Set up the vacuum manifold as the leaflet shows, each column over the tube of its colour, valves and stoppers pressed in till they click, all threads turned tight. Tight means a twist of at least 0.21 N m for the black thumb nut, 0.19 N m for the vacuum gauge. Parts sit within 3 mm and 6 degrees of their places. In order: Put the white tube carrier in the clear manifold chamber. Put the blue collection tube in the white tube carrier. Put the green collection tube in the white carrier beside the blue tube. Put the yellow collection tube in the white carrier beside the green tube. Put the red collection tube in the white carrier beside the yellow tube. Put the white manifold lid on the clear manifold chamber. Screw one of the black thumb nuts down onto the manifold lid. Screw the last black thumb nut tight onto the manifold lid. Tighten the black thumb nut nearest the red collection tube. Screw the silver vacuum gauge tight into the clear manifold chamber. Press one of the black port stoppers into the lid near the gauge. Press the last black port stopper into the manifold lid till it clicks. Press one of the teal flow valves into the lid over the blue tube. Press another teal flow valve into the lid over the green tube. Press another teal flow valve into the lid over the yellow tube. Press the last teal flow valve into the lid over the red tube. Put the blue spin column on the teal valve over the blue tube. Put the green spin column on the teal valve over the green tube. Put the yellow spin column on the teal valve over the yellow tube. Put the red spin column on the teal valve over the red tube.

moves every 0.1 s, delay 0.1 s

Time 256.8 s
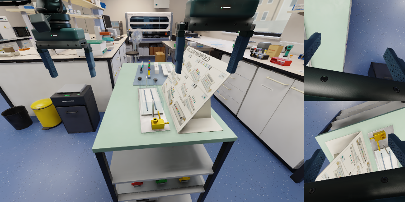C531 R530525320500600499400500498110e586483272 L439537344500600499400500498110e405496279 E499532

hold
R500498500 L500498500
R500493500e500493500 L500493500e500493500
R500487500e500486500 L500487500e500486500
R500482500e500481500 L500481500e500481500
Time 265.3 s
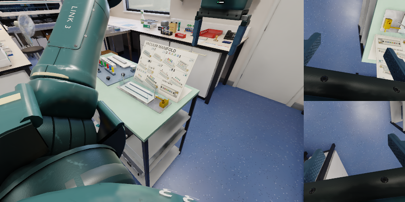C539 R589522268499600500432500573110e590480194 L547534352499600500432500573110e475493334 E547540

B459534434
B457536430
B455538427
B453540423
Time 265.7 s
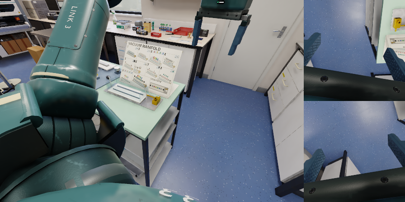C539 R589522268499600500432500573110e594480197 L547534352499600500432500573110e475493334 E547540

B452541421
B451541420
B451541421
B450543419
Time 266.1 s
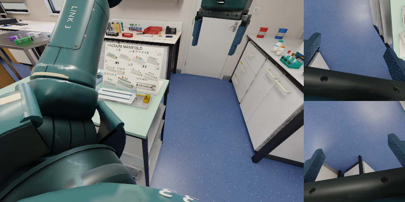C539 R589522268499600500432500573110e590480194 L547534352499600500432500573110e475493334 E547540

B451542419
B451542420
B452541422
B453540423
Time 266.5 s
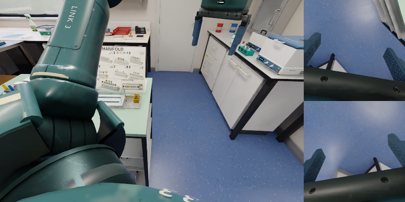C539 R589522268499600500432500573110e595480198 L547534352499600500432500573110e475493334 E547540

B455538426
B457536429
B460534434
B462531439
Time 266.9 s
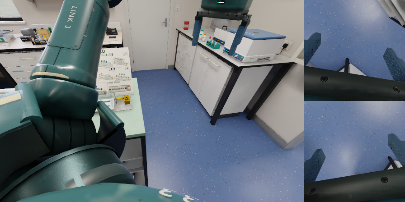C539 R589522268499600500432500573110e594480197 L547534352499600500432500573110e475493334 E547540

B465528444
B468526449
B471523453
B475519460
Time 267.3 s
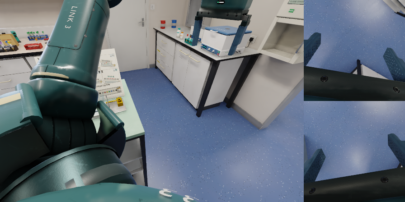C539 R589522268499600500432500573110e591480194 L547534352499600500432500573110e475493334 E547540

B479516466
B483514473
B487510480
B492506487
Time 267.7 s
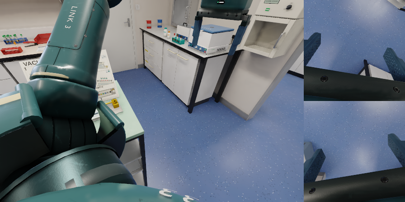C539 R589522268499600500432500573110e592480195 L547534352499600500432500573110e475493334 E547540

B496503494
hold
hold
hold
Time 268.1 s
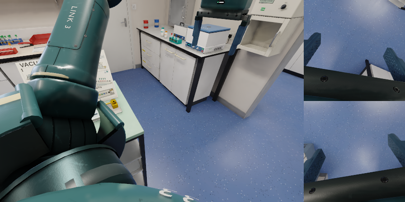C539 R589522268499600500432500573110e590480194 L547534352499600500432500573110e475493334 E547540

hold
hold
B497503503
B492508509
B487513514
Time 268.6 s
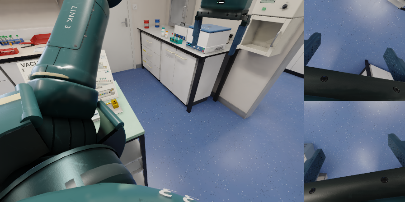C539 R589522268499600500432500573110e590480194 L547534352499600500432500573110e474493334 E547540

B483517518
B479521522
B475525527
B472528531
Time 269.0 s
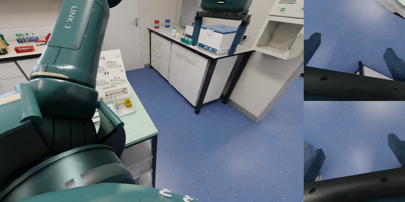C539 R589522268499600500432500573110e592480193 L547534352499600500432500573110e478493334 E547540

B469530533
B467532535
B465533537
B464534539
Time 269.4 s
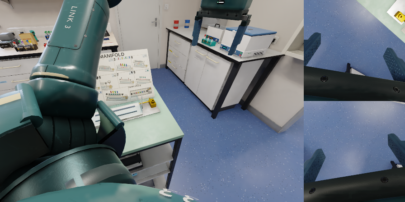C539 R589522268499600500432500573110e593480193 L547534352500600500432500573110e479493334 E547540

B463535539
B464535539
B465534537
B467532535
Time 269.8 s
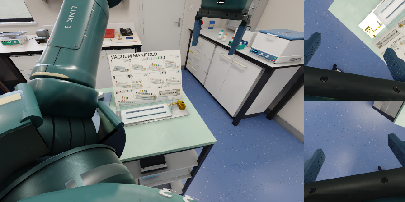C539 R589522268499600499432500573110e593480192 L547534352500600500432500573110e480493334 E547540

B469530533
B472528531
B475525527
B479521523
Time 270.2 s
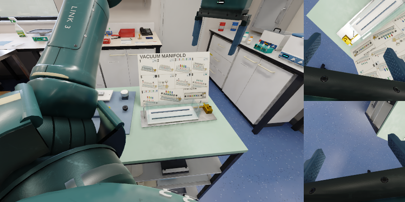C539 R589522268499600499432500573110e591480194 L547534352500600500432500573110e475493334 E547540

B483517519
B487512514
B492508509
hold
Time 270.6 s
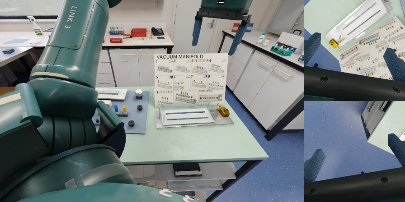C539 R589522268500600500432500573110e591480194 L547534352500600500432500573110e476493334 E547540

hold
hold
hold
hold
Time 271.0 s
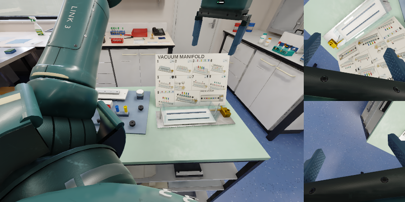C539 R589522268499600500432500573110e590480194 L547534352499600500432500573110e475493334 E547540

hold
hold
hold
L491505502500496500460
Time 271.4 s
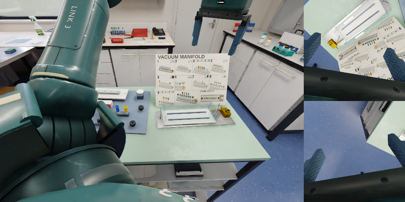C539 R589522268499600500432500573110e590480194 L547534352499600500432500573110e475493334 E547540

L480511505500490500460
L466518509500484500460
L455525512500479500460
L450528513500476499462e449523511
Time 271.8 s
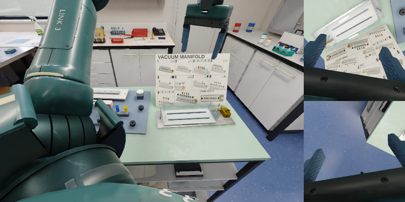C539 R589522268499600500432500573110e590480194 L533542355499600500417500556083e460497338 E547540

L447530514500474500500e447533511
L446530514500474500500e449537508
L447529514500474500500e452541504
L447529514500474501500e454544499
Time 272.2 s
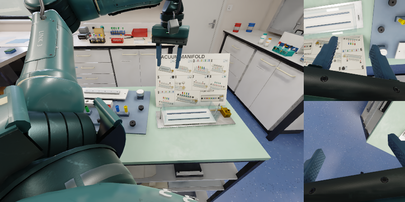C539 R589522268499600500432500573110e590480194 L512554361501600500403500523054e443508341 E547540

L447530514499474501500e459546495
L447530513499474500500e461548490
L446530514500474500500
L446530514500475501500
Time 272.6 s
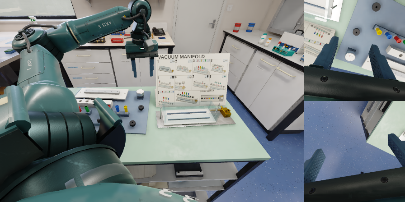C539 R589522268499600500432500573110e590480194 L489567367501600500401501483054e423529339 E547540

L446530514500474501500
L447530514500474501500e475533476
L446530514500474501500e477524474
L445530514500474501500e479516474
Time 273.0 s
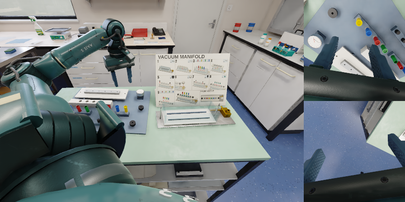C539 R589522268499600500432500573110e590480194 L464580373500600500416500446054e411548329 E547540

L447529514500475500500e481509475
L447529514500474500500e483504476
L446529515500474501500e487504480
L446530515500474501500e491506484
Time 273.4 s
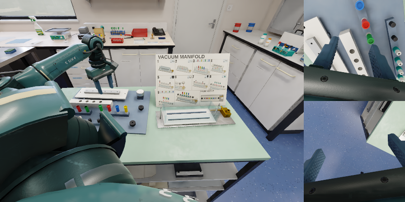C539 R589522268499600500432500573110e590480194 L440593379500600500444500417054e402553318 E547540

L447531514500474500500e494507488
L451529514501476500500e497505493
L454529512501477500500e499504498
L468525509500482500500e501502501
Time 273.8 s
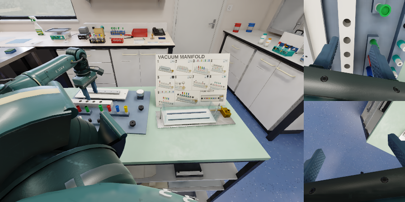C539 R589522268499600500432500573110e590480194 L417607385500600500480500402054e399556312 E547540

L480520506500488501500e501501501
L492510504501494501500e501501502
hold
hold
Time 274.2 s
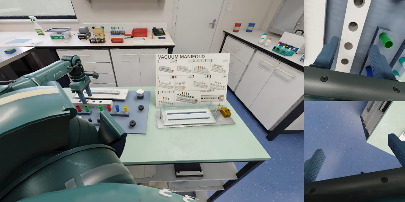C539 R589522268499600500432500573110e590480194 L409613387500600500496500400054e399557313 E547540

hold
hold
L502503503500501500500
L504506505
L504508505
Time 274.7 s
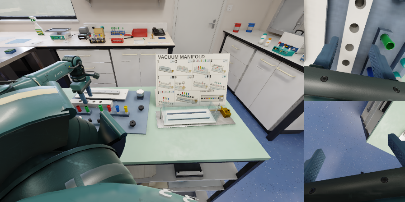C539 R589522268499600500432500573110e590480194 L410614388500600500495500400054e400556313 E547540

L502510503
L501513501
L500516500
L500513500
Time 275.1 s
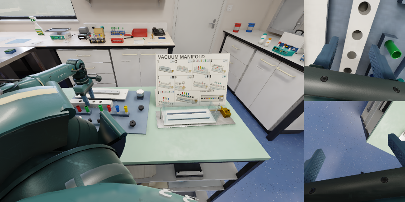C539 R589522268499600500432500573110e590480194 L411620389500600500495500400054e401556315 E547540

L500508500
L500504500
hold
hold
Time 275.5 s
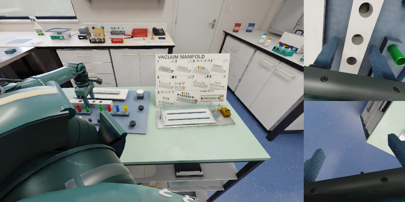C539 R589522268499600500432500573110e590480194 L411623389500600500495500400054e401556315 E547540

hold
L500500500500500500460
L500500500500500500460
L500500500500500500460
L500500500500500500460
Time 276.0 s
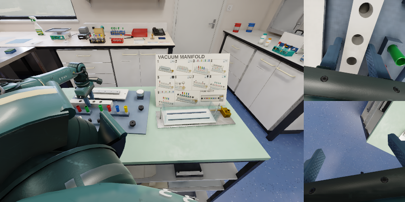C539 R589522268499600500432500573110e590480194 L411623389500600500495500400038e401556315 E547540

L500500500500500500466
hold
L500494500
L501484499e499502499
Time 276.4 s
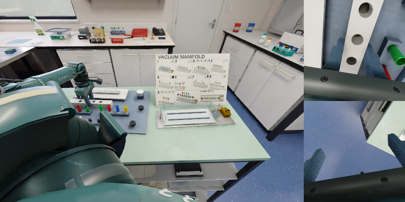C539 R589522268499600500432500573110e590480194 L411623389500600500495500400034e401556315 E547540

L509471497e498501497
L522460493500499500500e497498496
L536459489e499499499
L548467485499498500500
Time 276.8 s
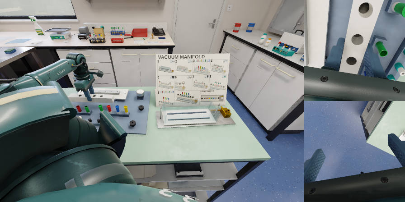C539 R589522268499600500432500573110e590480194 L420607386499600500496500400034e400556314 E547540

L555477483
L559484481500498500500
L561488480e508494514
L561490480499498499500e511493518
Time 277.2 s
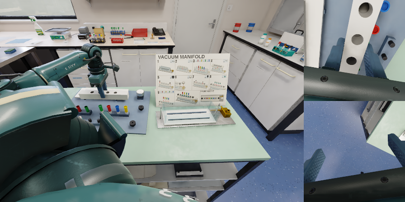C539 R589522268499600500432500573110e590480194 L445599378499600500499500400034e402553317 E547540

L562490481e514488522
L561491481500499500500e518484525
L561492480500498500500
L562493480
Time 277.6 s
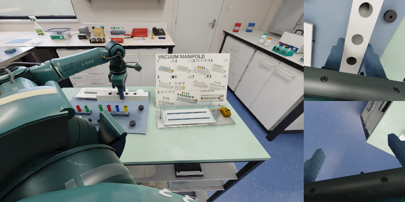C539 R589522268499600500432500573110e590480194 L468596371499600500501500400034e407549325 E547540

L562496480500499499500
L561498481500498499500
L561498480
L561498480500498499500e549473525
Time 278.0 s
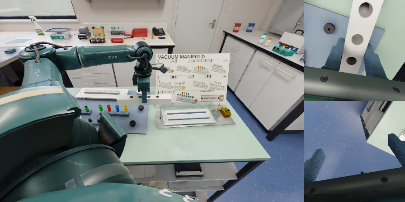C539 R589522268499600500432500573110e590480194 L495595362499600500504500400034e421538338 E547540

L560498481
L560498482500498500500
L551499484
L537499488
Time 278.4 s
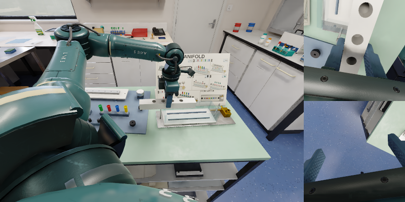C539 R589522268499600500432500573110e590480194 L521594354499600500506500400034e444528348 E547540

L521499493
L508499497500499499500
L502499499
hold
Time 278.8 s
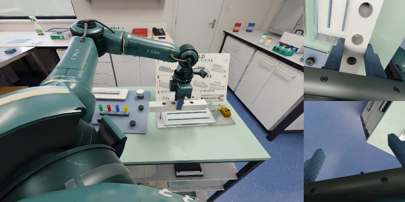C539 R589522268499600500432500573110e590480194 L528594351499600500507500400034e454526350 E547540

hold
L509501506
L519504513
L529506520e532498502
L537508526e540500501
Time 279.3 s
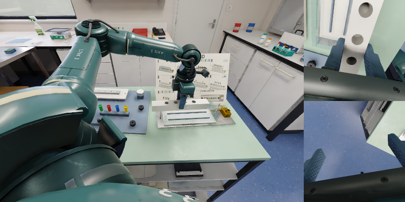C539 R589522268499600500432500573110e590480194 L534596355499600500508500400034e463526350 E547540

L536511525e540506500
L530515521500501500500e535511499
L517522512e522512499
L505529504e509512500
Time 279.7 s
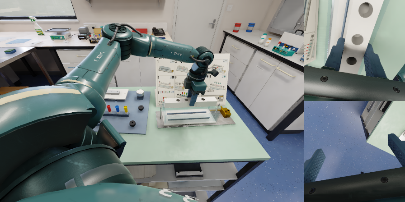C539 R589522268499600500432500573110e590480194 L548602365499600499507499400034e478530350 E547540

L500531501
L500530500
L500527500
L500520500
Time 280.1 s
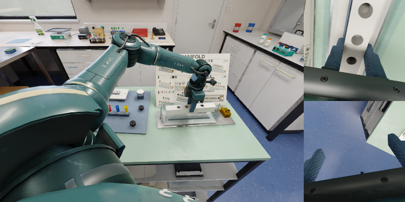C539 R589522268499600500432500573110e591480194 L549614365499600499507500400034e480535350 E547540

L500514499
L500510499
L500506500
L500503500
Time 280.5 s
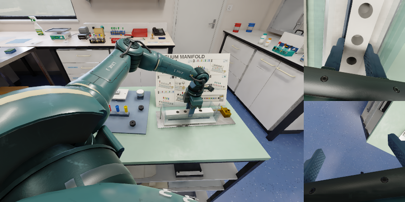C539 R589522268499600500432500573110e590480194 L549621365498600500506500400034e481538350 E547540

hold
hold
L500502500500499498510
L500502500500499498508
L499501501500500499500
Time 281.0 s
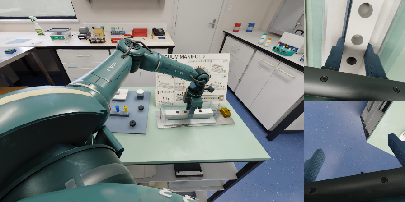C539 R589522268499600500432500573110e590480194 L549622365499600500507500400038e481538350 E547540

hold
L500494500
L501483500
L496471500
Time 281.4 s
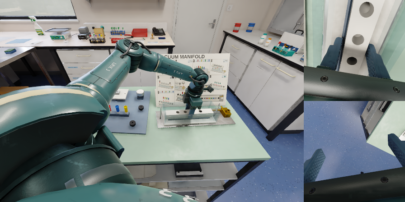C539 R589522268499600500432500573110e590480194 L549620365499600500507500400042e480537350 E547540

L487460500
L472462501
L453474503499501500500e450487501
L440486504499502500500e441493498
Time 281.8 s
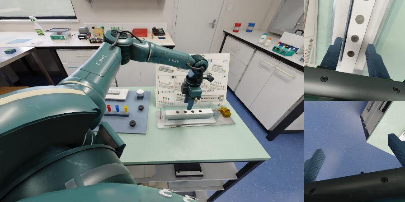C539 R589522268499600500432500573110e590480194 L540605366500600500507500400042e465530351 E547540

L437490503
L435493503500501501500
L435498503500502501500
L435501503
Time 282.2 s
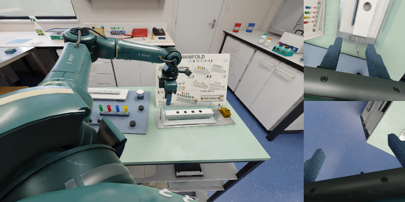C539 R589522268499600500432500573110e590480194 L512600368500600500504500400042e437533346 E547540

L436504503499501501500
L435505504499502501500
L436505503
L436505503500501501500
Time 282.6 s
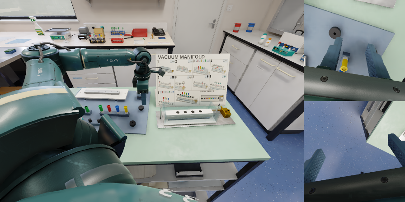C539 R589522268499600500432500573110e591480194 L487601369500600500502500400042e419540337 E547540

L437505504500501501500e465527462
L436506504500502501500e471526462
L436506504e476521463
L435505504500501501500e480517464
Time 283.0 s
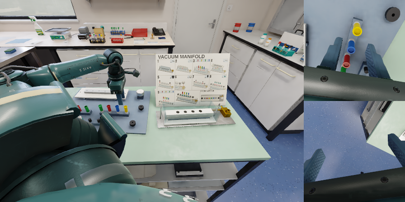C539 R589522268499600500432500573110e590480194 L456603371500600500500500400042e401553316 E547540

L435505503500501501500e485514468
L436505503500501500500e488509472
L435505504500502500500e491506477
L436505504e493504481
